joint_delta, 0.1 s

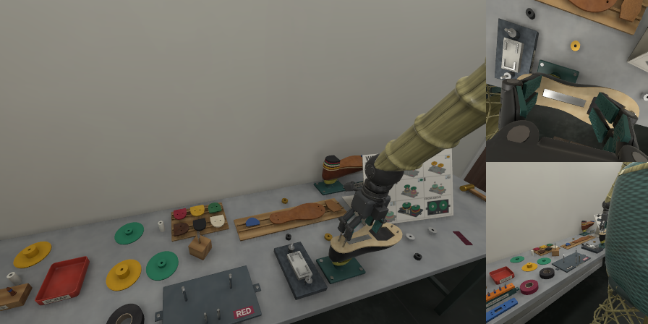R joints 148 19 -7 120 -27 -28 -7, 613 -377 172, 0 0 -100, 26 -97 0, 93. Torso joints 688. Base. Camera 140 -2 737, 84 -1 -54, -2 -100 0

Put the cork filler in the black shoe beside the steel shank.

R504500500500501496499500 B500500500
